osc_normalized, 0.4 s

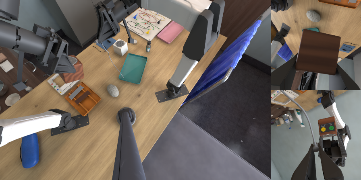R 289 13 1132, -29 92 -25, -95 -26 15, 13. L 197 148 1132, 15 -56 -81, 88 45 -14, 70. Camera -105 -17 1471, 37 -12 -92, -30 -95 0

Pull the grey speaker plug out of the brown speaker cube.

[0.032, -0.140, 0.043, -0.073, -0.028, -0.093, 0.93, 0.108, -0.009, -0.124, -0.007, -0.062, 0.185, -0.59]
